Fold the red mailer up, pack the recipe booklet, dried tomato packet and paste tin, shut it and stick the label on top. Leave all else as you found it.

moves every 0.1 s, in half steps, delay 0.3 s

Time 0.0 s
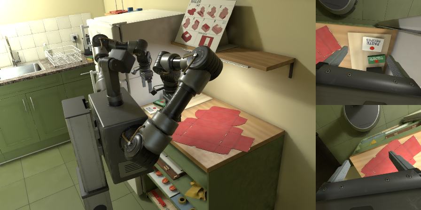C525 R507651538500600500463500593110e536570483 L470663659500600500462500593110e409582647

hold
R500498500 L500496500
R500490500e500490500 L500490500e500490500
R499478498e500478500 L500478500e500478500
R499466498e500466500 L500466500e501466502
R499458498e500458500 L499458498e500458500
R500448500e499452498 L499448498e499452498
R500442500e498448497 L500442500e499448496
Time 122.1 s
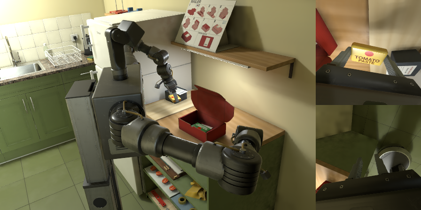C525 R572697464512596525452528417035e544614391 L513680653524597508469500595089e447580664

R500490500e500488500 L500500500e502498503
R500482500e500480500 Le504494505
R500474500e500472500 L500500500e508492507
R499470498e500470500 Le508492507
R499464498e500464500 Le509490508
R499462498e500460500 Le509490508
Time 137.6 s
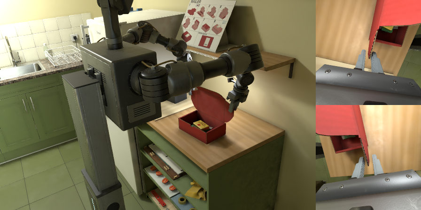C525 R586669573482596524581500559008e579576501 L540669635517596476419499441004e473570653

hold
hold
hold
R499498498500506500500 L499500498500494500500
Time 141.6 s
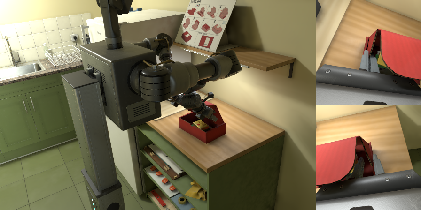C525 R560675569555572542561499421026e565583523 L531677612556573540559500419002e499584629

R486468441528520551500e585486356
R496458451525532554494e568474367
R505442466514554559500
R513430490504572562490
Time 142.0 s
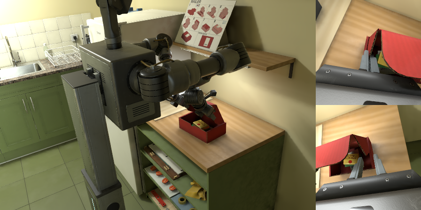C525 R556667560541578548554521419030e576576508 L530676612556572541559500419002e499584629

R513434510496580561500
R513448530491588554500
R510464550488592547500
R508476567483594540500e457472582
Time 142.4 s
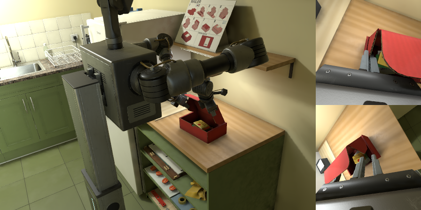C525 R558656556527588539505539408020e581565495 L531676612556572541559501419002e500585628

R504480575482596539500e452484589
R496488581481582534497e442484593
R486502591482560529500e434504602
R478516591484532522500
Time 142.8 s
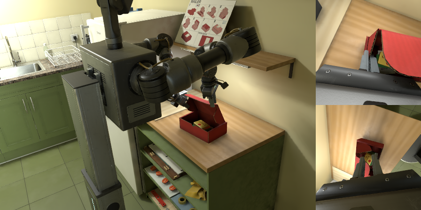C525 R560651567516597516441522422020e574559507 L531677612555572541559501419002e500585628

R475524584488514517500
R478526564493504510500
R486528541
R490526520 L500500500499500498514
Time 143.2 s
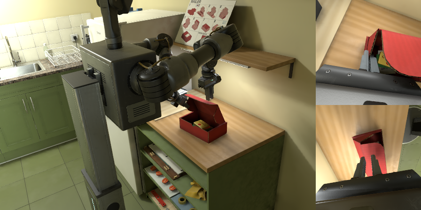C525 R556652584502600501419503441017e561562525 L531677612555572541559501419002e500585628

R498518507
R498510504 L494490495500504500524e508482491
R500508503 L479472488502510503500e521450472
R498508501 L450458493494512509522e505426494
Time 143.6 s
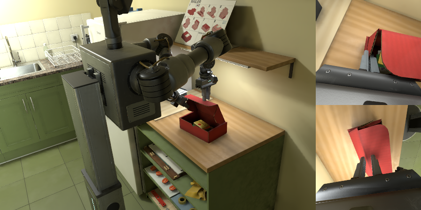C525 R554657589500600500419500441017e556566532 L531676612556572541559501419011e499585629

R496508498503500498500 L414456502480504513500
R492512496 L408474521469498516512
R492510496502500496500 L445490544472498519500
R489514496 L483508560477500520500
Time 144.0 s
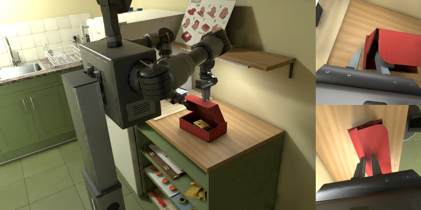C525 R554658589500600501419501441017e557567532 L522670611554577535554500416040e499574629

R488514494502500499500 L502516566480502520512
R486518488503500498500 L512520576477502522500
R478524481505500496500 L522526589472504526513
R473528478505498494500 L544536592469504528500e450508523
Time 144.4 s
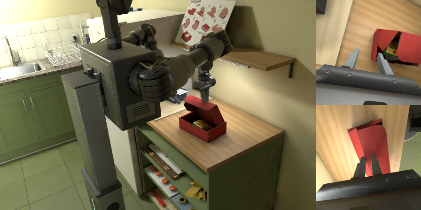C525 R552658589503600502419503442017e558567530 L515670621543587523556494417063e471574655

R476526481506500491500 L570544583468502527513e514514495
R482522486506500491500 L590548567469502526500e564524475
R488520487507500492500 L593548558471502524500e589536458
R491514492 L594544532474502522500
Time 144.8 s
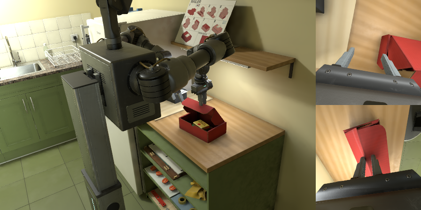C525 R548662585507600505419509441017e560569528 L522677637527596505556488418089e460576660

R495508494503500498500 L597540490478500517500
L600536447480498513500
L600536427483498510500
L592532413484498509500
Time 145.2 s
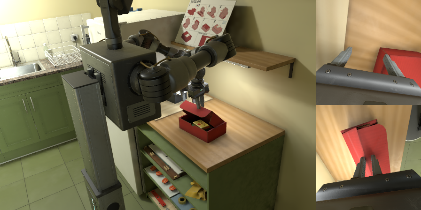C525 R546665584511599508420514442017e561570528 L540686643513598486557482420089e479584649

L576528401490500507500
L560522397494500505500
L548518407495500504500
L530512430
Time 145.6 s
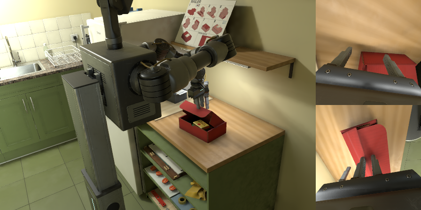C525 R546665584511599509420514442017e561570528 L558692628506597476559477423089e499594628

L512510449
L502504469
L496502485
L499500496
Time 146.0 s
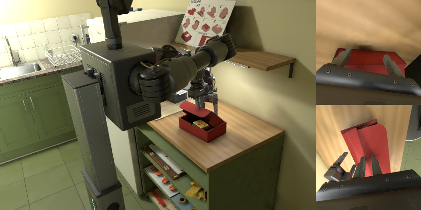C525 R545665584511599509420514442017e561570528 L564695612504596473559476423089e505598616

hold
hold
R496504495493500508511 L491502494
R490506490490500513526 L484502489
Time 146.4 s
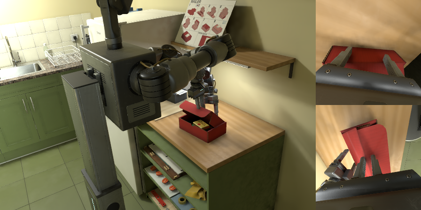C525 R545665583511599509420514442017e561570528 L564695610505596474559476423089e505598617

R489514488498500501500
R490520490513500480526e500500500
R492526493520500473500
R498528497518500474500
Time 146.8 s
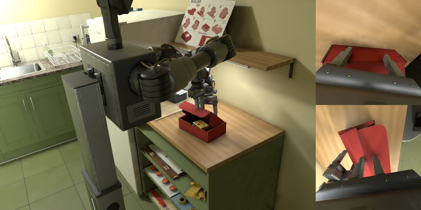C525 R544666582507600505419508442038e561571528 L562695609505596474559476423089e503597620

R504532502514500482500
R508534507511500484496 L499502498
R510532507509500486500
R510528507509500486491
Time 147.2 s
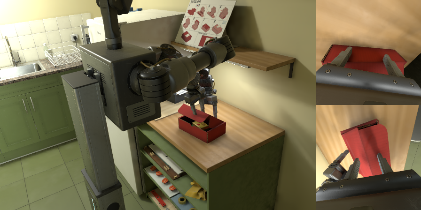C525 R543671582522596517422528444050e560573529 L562695609505596474559476423089e503597620

R508524504511500484500
R507522502512500483490
R504520502511500484500
R500520500509500488500
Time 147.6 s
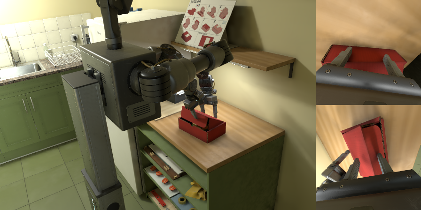C525 R544676582530593522425538445050e558577531 L562695609505596474559476423089e503597620

R499522498505500494495
R496524495504502495500e497530502
R495524494e497536500
R492522493498502501511e505534494
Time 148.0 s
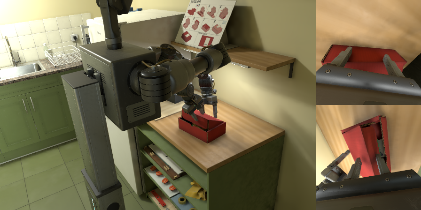C525 R543680582537589528428546447042e556581533 L562695609505596474559476423089e503597620

R487510490484500522500
R483498488470500540504
R478500484470500543500
R479512486477500532500
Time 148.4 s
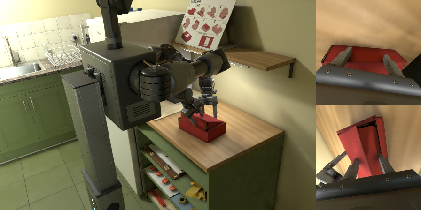C525 R542683581534591525427542447055e557586531 L562695609505596474559476423089e503597620

R482526489487500520500
R488532494493500510500
R492532496
R496528498
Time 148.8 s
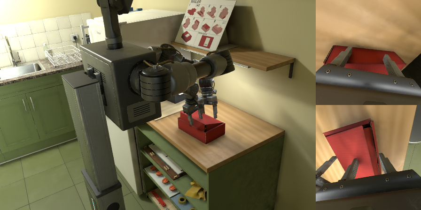C525 R539685578514599510420517442059e560587529 L562695609505596474559476423089e503597620

R499522498
R500518500
hold
R500510500
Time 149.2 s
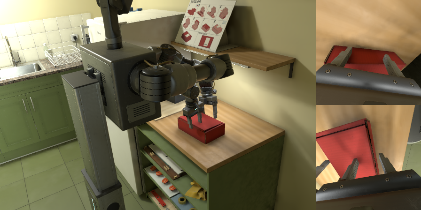C525 R538690578512599509420515442058e559591529 L562695609505596474559476423089e503597620

hold
R500510500
hold
hold
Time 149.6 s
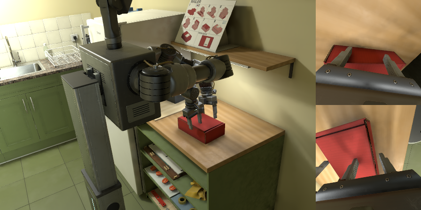C525 R538690578513599509420516442058e559591529 L562695609505596474559476423089e503597620

hold
hold
L502500503
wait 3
R500464500 L511494514502500496500
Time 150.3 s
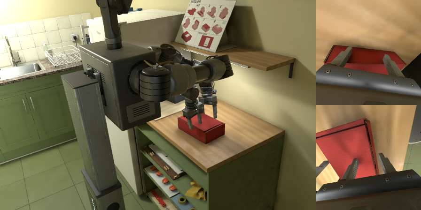C525 R538690578513599509420516442058e559591529 L562695609505596474559476423089e503597620

R504424495498496504496e515440494 L516484531508500491500
R529416468501482502500 L496452551519500486500
R552442436504466499492 L464424559527500482500e432432609
R568468411506456498500 L440426563522500486500
R573474408506452498496 L428454557514500495500
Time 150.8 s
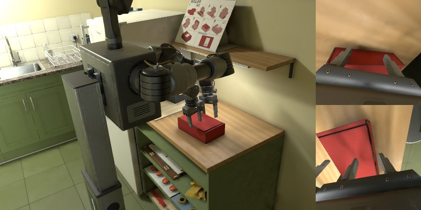C525 R538681577512599509421515441058e563583526 L564693613508597477558477422089e501594624

R575478406506452498500 L424480555507500500500
R576478408507450500496e562472366 L425486554506500501500
R576478408509450498500e554472352 L433488548506500501500
R573478408508450497495 L446490535506500501500
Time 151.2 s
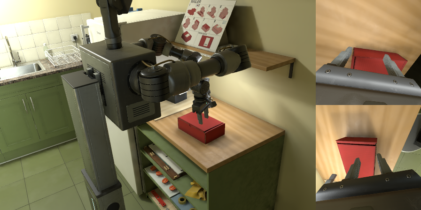C525 R551674561510598516441519421046e578577504 L552682624515598490557483420089e487584643

R572478406508452497500 L467494520
R573478408506452498500 L486496508
R566482421506458498500
R552486439504466499500
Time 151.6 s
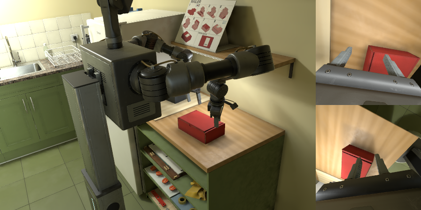C525 R567670542504597524474524407037e586572476 L540679633516599494557486419089e477581651

R531492464503480500500
R510496487502492499497
R500498500
R498500501
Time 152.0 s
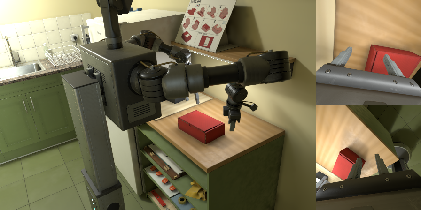C525 R577667529499596528495528404037e587571456 L540679633515599494557486419089e477581651

hold
hold
hold
hold
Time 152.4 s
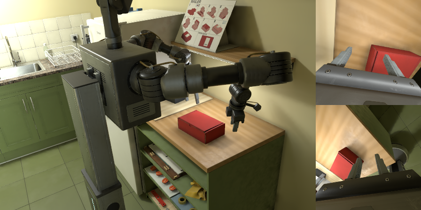C525 R577667529499596528497528404037e587571456 L540679633515599494557486419089e477581651

hold
hold
hold
hold
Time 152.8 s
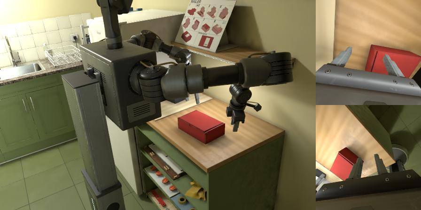C525 R577667529499596528496528404034e587571456 L540679633515599494557486419089e477581651

hold
hold
L504484519514468485471
L510468540528436467460
L514456552536416455460
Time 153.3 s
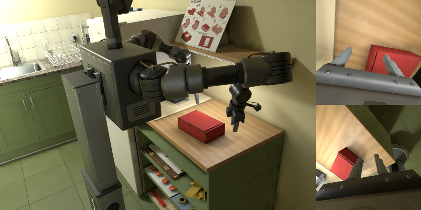C525 R577667529499596528496528404034e587571456 L540679633515599494557486419089e477581651

L508460554534416452460
L471480562516432451462e440516530
Re500492503 L430506573496450448500e361534564
L394526582482464446500e296550571
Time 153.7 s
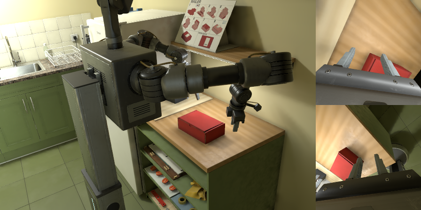C525 R577667529499596528496528404034e587571456 L542673640532592520582483445058e472581654

L378532587478468444500
L375530586477468442500
L379526586477468442500
L384524585478470441500
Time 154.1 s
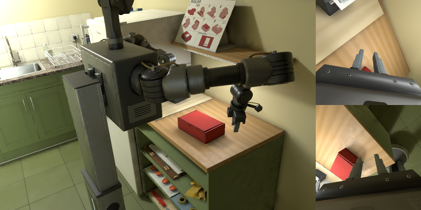C525 R578667529499596528496528404034e587570456 L529675654552579532585454475027e440589665

R502502503 L507498500499500498500
L496510508498498501500
hold
hold
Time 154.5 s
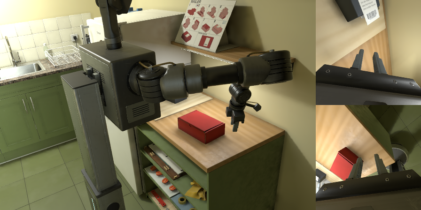C525 R577667528499596528496528404034e587570456 L518677661563571532577437488027e424594666

hold
L507500502498488494500
L513504510496476488500
L516506515495468484500
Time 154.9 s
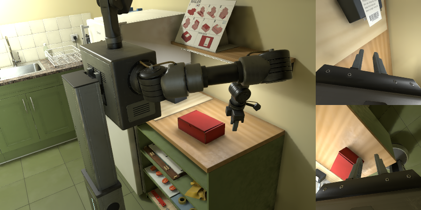C525 R577667529499596528496528404034e587570457 L517678662562571533577437489027e424594666

L516504515495468484500
L515504514495468484500
L515502514495468484500
L517502512495468484500
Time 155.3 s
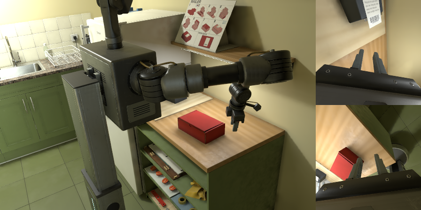C525 R577667529499596528496528404034e587570457 L519679664562567542572431505027e427598665

L516504515494466485500e530520493
L513506520494466485500e530518493
L506508525496468485500
L498510531496468485500
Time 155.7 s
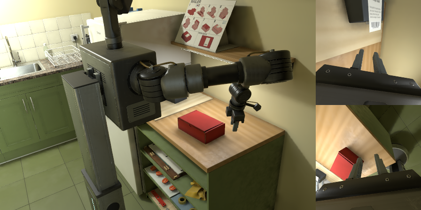C525 R577667529499596528496528404034e587570457 L522679666559562551563425520027e431602664

R499498498 L493510538495468484500
L490512540495468484500
L490512540495468484500
L491512534496472488500
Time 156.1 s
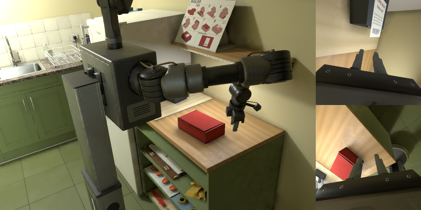C525 R577667529499596528496528404034e587570457 L523681672553559561549420535027e434606662

L493508528497478490500
L495504516498486494500
hold
hold
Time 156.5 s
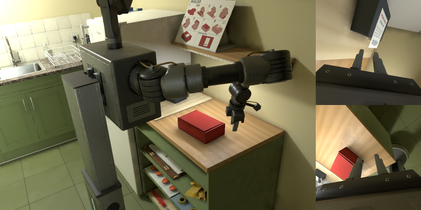C525 R577667529499596528496528404034e587570456 L522683679546556569533417546027e435610661

hold
hold
hold
hold
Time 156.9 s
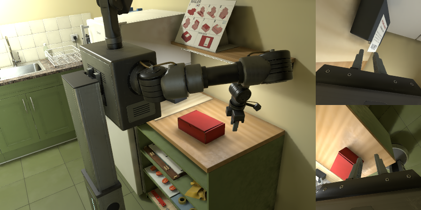C525 R577667529499596528496528404034e587570456 L521684680544556571529417547027e434611661

L502498499
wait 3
L507512510
L514520522
L520520533
L522510536
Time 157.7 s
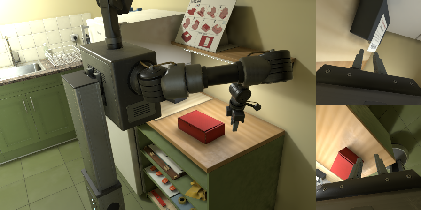C525 R577667529499596528496528404034e587570456 L522684681544556571529417547027e435611661

L518504531
L514502522
L506500511
hold
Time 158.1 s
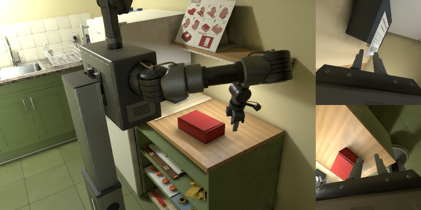C525 R577667529499596528496528404034e587570456 L526687687543556571529417547027e438613660

hold
L500500500500500500473
hold
hold
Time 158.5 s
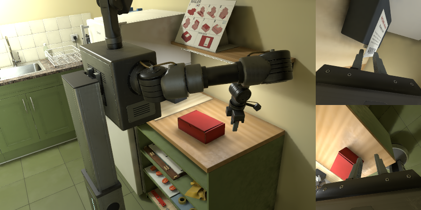C525 R577667529499596528496528404034e587570456 L526687688544556571529417547027e439613659

hold
hold
hold
hold
